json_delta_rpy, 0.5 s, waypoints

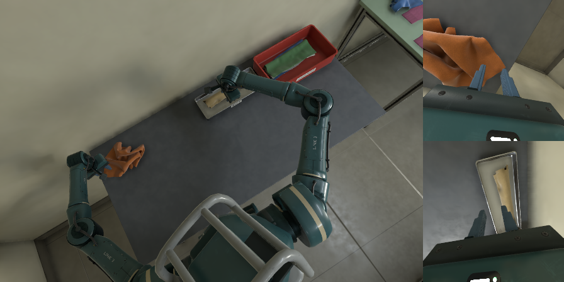R 580 -284 158, 21 0 -98, 98 0 21, 34. L 605 356 43, 0 0 -100, -18 98 0, 34. Base. Camera 124 -43 1133, 30 -8 -95, -50 -86 -9

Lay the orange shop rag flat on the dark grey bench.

{"right": {"position": {"x": 0.0, "y": -0.1, "z": -0.1}}, "left": {"position": {"x": 2.2, "y": -0.5, "z": -28.5}, "rotation": {"roll": -0.2, "pitch": 0.3, "yaw": 0.9}}, "base": {"forward": 0.0, "left": -0.1, "turn_left": 0.0}}
